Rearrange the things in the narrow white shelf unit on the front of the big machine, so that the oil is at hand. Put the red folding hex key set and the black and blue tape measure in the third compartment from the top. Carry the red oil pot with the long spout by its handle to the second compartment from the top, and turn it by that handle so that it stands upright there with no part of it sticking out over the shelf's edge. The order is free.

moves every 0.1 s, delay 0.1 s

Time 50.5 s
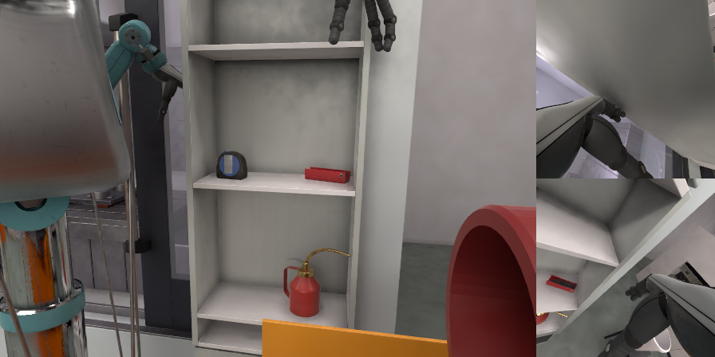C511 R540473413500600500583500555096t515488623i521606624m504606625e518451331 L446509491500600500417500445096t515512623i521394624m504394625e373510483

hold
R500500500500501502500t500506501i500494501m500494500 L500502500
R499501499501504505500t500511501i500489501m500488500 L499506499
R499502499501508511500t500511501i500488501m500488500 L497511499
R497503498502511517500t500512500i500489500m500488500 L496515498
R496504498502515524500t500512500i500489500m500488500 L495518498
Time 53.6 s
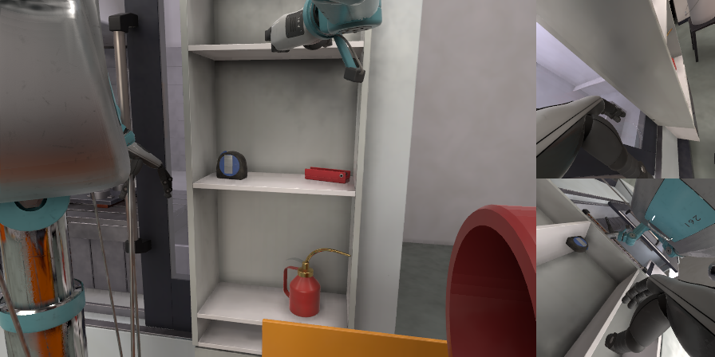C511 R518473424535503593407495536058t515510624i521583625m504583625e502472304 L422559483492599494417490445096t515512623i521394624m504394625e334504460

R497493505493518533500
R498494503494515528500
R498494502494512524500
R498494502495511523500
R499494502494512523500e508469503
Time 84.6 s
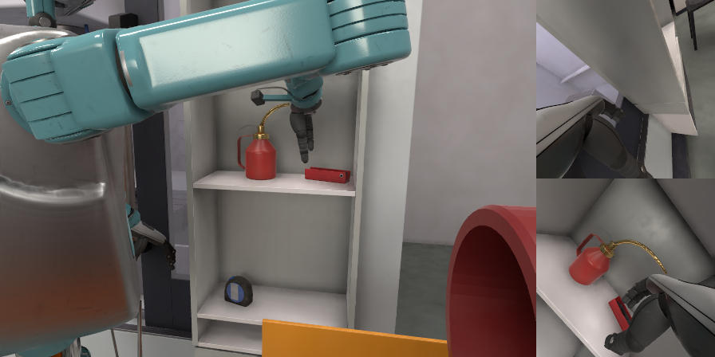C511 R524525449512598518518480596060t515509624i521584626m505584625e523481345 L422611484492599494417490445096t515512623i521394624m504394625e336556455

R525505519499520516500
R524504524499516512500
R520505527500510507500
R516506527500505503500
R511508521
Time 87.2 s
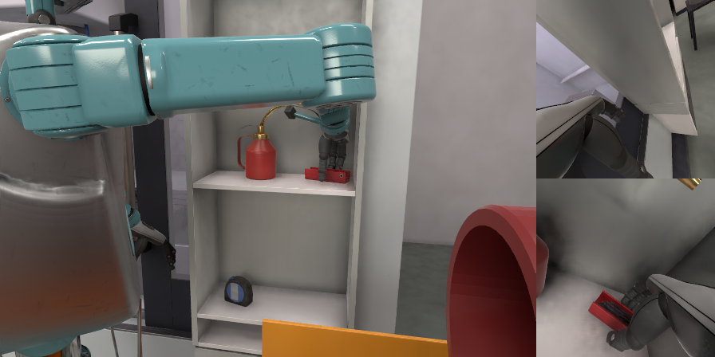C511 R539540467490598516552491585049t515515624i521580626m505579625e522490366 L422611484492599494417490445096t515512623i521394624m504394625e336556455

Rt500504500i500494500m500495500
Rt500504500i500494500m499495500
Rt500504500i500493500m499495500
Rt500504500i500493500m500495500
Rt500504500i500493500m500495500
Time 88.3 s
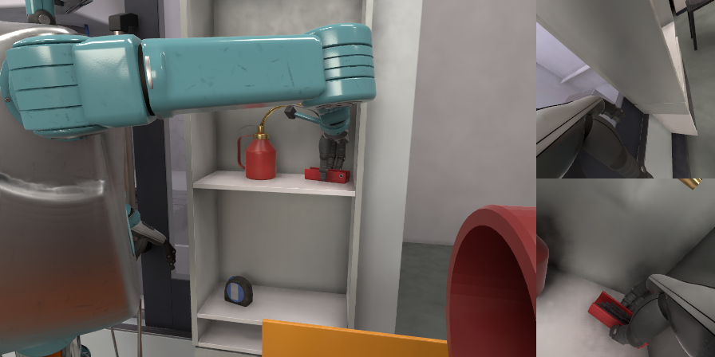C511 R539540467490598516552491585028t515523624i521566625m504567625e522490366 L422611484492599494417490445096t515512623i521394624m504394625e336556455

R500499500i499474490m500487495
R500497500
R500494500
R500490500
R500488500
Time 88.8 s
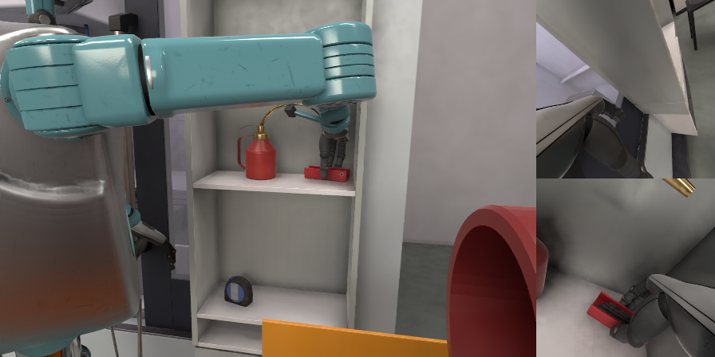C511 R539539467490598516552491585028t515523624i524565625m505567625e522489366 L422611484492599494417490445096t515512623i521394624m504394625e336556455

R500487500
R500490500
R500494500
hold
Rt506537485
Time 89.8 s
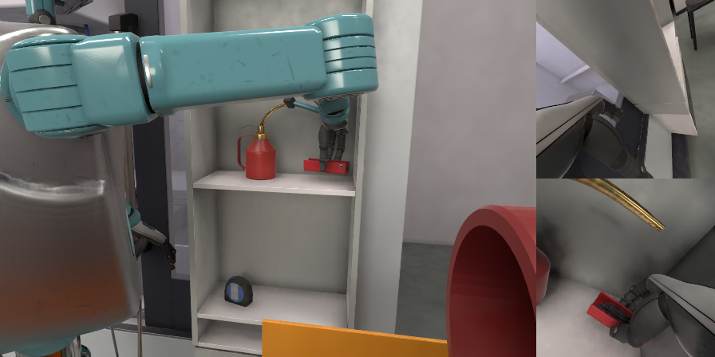C511 R538534465490598516552491585028t516523624i524565625m505567625e522487365 L422611484492599494417490445096t515512623i521394624m504394625e336556455

R485497463501499502500
R481497452502499502500e504496449
R478499445502499502500e501496443
R478504444501500502500
R479511448501500502500
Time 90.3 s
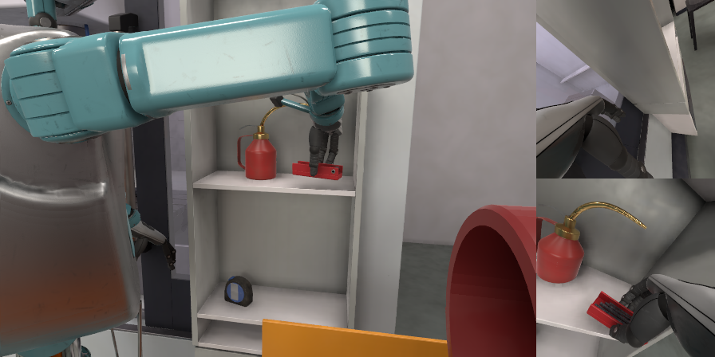C511 R529534443488597519551490585028t516523624i524565625m505567625e524486343 L422611484492599494417490445096t515512623i521394624m504394625e336556455

R482523458500501502500
R485534469499501502500
R488546482498501502500
R490555493497501502500t506538485i496474490
R493559506497501501500e505525517
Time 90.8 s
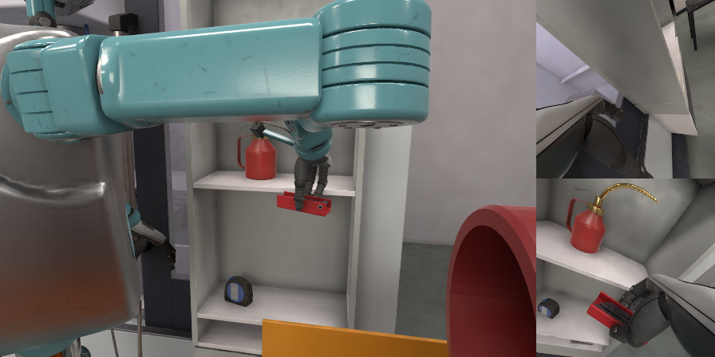C511 R520550427486597519553491584028t516523624i524565625m505567625e521494324 L422611484492599494417490445096t515512623i521394624m504394625e336556455

R496559516498502500500e506527528
R497556526499502500500
R498554531499502500500
R499551536499502499500
R499550538500502498500
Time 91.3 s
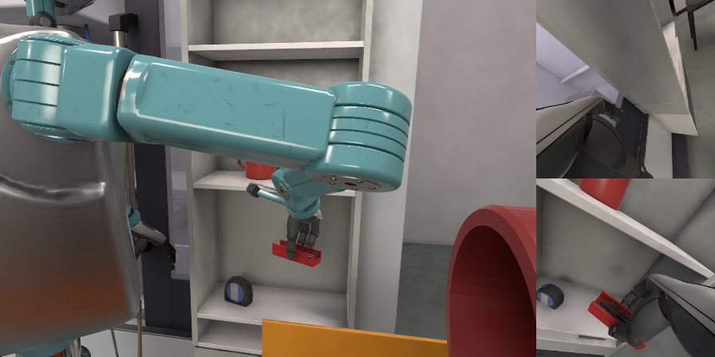C511 R519580437486598515555495583028t518523624i521566626m504566625e523509339 L422611484492599494417490445096t515512623i521394624m504394625e336556455

R499549539501503498500e489536544
R499548539501503498500e485535544
R499547538501503497500e480534543
R498546534501503497500e476534539
R498541527501503497500e475530532
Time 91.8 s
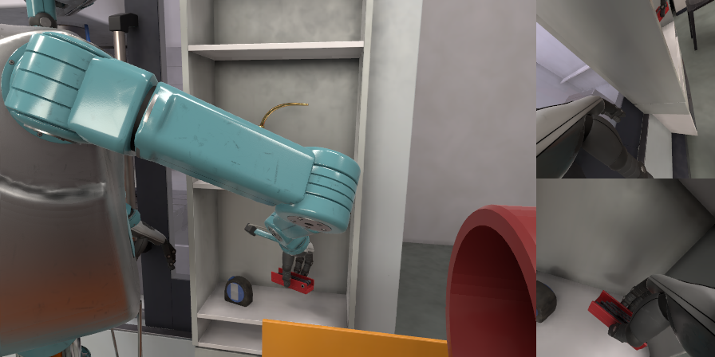C511 R518606457489598516559493581028t518523624i521566626m504565625e517527362 L422611484492599494417490445096t515512623i521394624m504394625e336556455

R499536519e476526525
R500530511t502538485m501489496e481519517
R501524504e486514510
R501515501e491509505
R501508500e495506502
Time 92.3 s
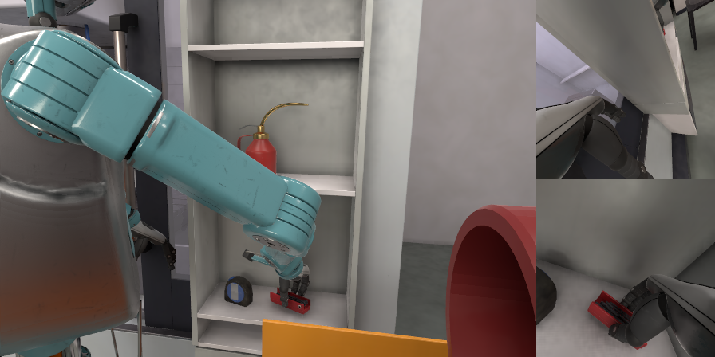C511 R518623464492598517560492579028t517523624i521566626m505566625e507539374 L422611484492599494417490445096t515512623i521394624m504394625e336556455

Re498503501
hold
R500500500500501500500
hold
hold
Rt501520495i499487496m500494498
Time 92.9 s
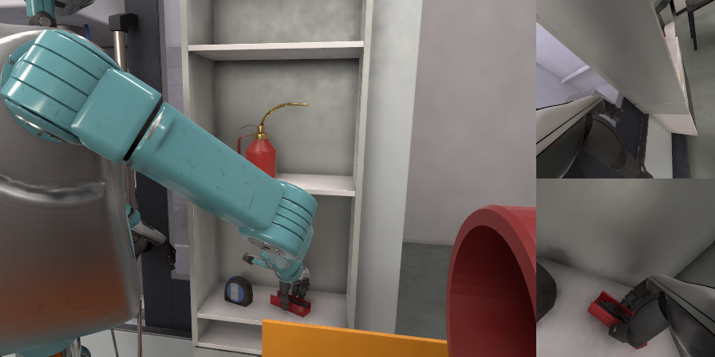C511 R518624464492598517561492579028t517523624i521566626m505566625e505541374 L422611484492599494417490445096t515512623i521394624m504394625e336556455

Rt501500500i500499500m500499500
R500499500t500499500i500501500m500501500
Rt500499500i500501500m500502500
R500499500t500499500i500502500m500502500
R500497500t500498500i500502500m500503500
R501492499t499494499i500508499m500508499
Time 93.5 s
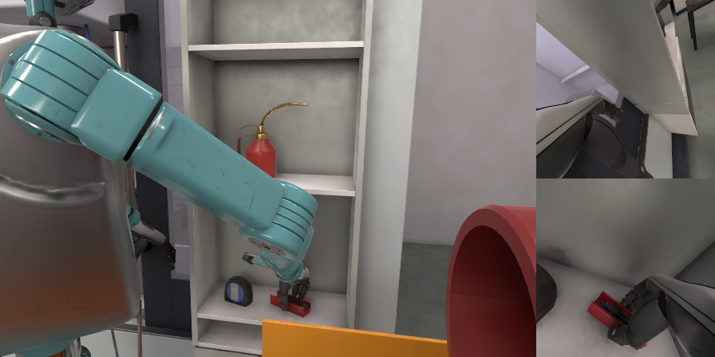C511 R518624464492598517561492579034t517520625i521569626m505569626e506541374 L422611484492599494417490445096t515512623i521394624m504394625e336556455

R502486498t499491499i500512499m500512499
R502478497t499490500i500514500m499513500e513486492
R501473496t499494500i500509500e515483490
R500475490e515485485
R498479483e514488479
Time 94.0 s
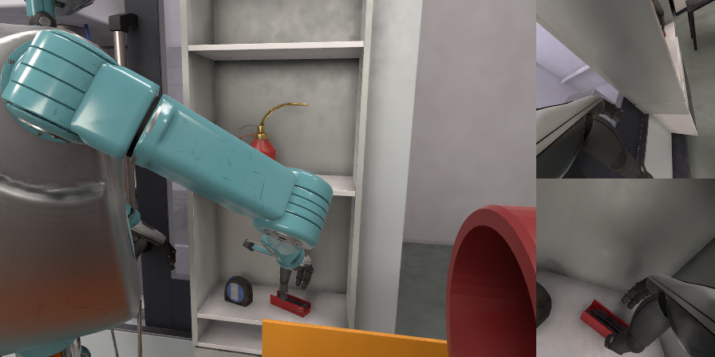C511 R518614462492598517561491579060t515509624i521584626m504584625e510536371 L422611484492599494417490445096t515512623i521394624m504394625e336556455

R497484472e514491470
R495487464e512493463
R493492459500500500500e509495459
R492496459
R492500463
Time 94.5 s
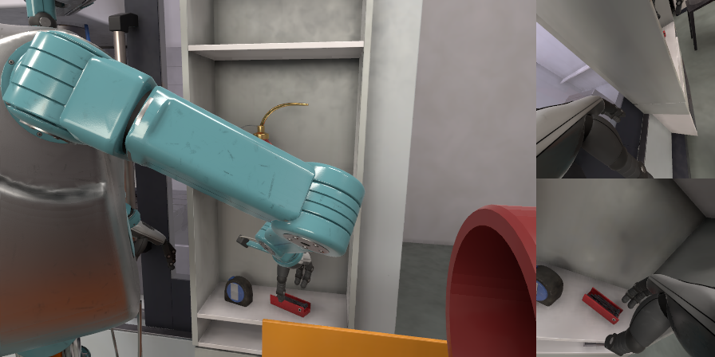C511 R516607445493598517561491579061t515509624i521585625m504584625e517531354 L422611484492599494417490445096t515512623i521394624m504394625e336556455

R494501469
R495502476
R496503482
R498502490
hold
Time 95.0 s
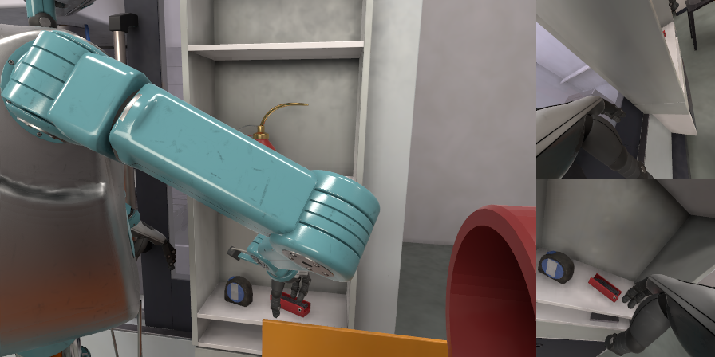C511 R513607432493598517561491579061t515509624i521585625m504584625e516531340 L422611484492599494417490445096t515512623i521394624m504394625e336556455

hold
hold
hold
hold
hold
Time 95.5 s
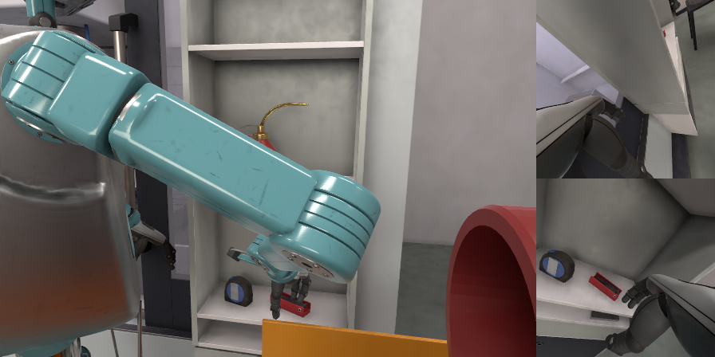C511 R513607432492598517561491579061t515509624i521585625m504584625e516531339 L422611484492599494417490445096t515512623i521394624m504394625e336556455

hold
hold
hold
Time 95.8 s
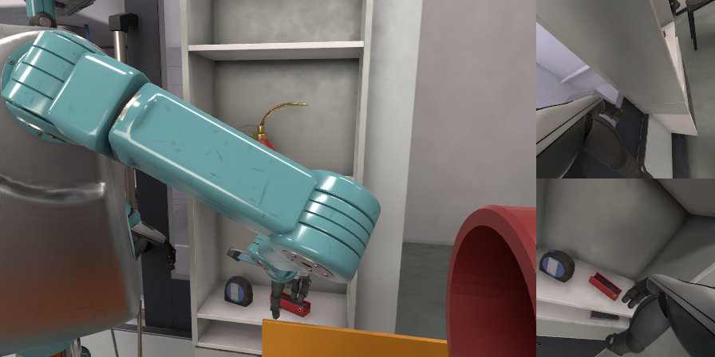C511 R513607432492598517561491579061t515509624i521585625m504584625e516531339 L422611484492599494417490445096t515512623i521394624m504394625e336556455

hold
hold
hold
hold
hold
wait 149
done
